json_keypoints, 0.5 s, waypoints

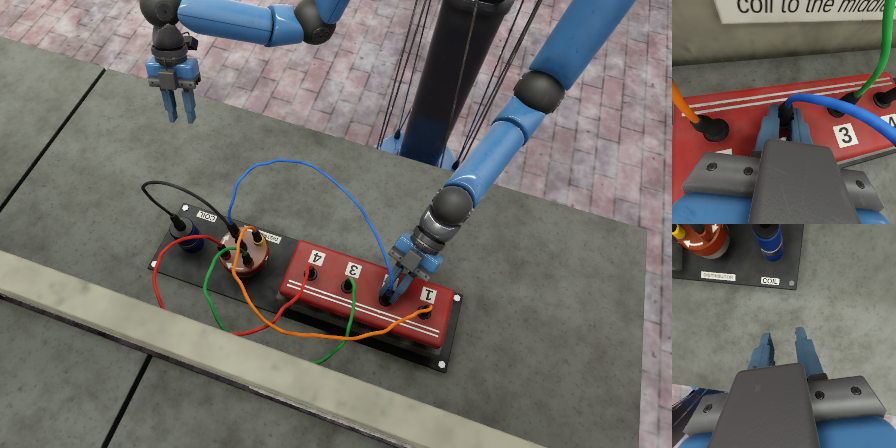R 437 -562 222, 42 10 -90, 25 -97 1, 30. L 661 -12 131, 73 -28 -62, -36 -93 -1, 16. Base. Camera 929 -72 1007, -40 -10 -91, -30 95 3
{"right": {"points": [386.9, -574.7, 330.3, 430.9, -538.2, 221.9, 443.5, -586.4, 222.2]}, "left": {"points": [572.9, 22.2, 205.1, 654.3, -28.5, 130.8, 667.4, 5.1, 131.1]}, "base": [0.0, 0.0, 0.000]}

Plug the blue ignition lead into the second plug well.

{"right": {"points": [385.8, -575.0, 329.9, 430.0, -538.5, 221.6, 442.5, -586.7, 221.9]}, "left": {"points": [554.3, 29.1, 218.9, 634.1, -28.1, 145.4, 652.1, 18.6, 145.7]}, "base": [0.1, 0.1, 0.000]}
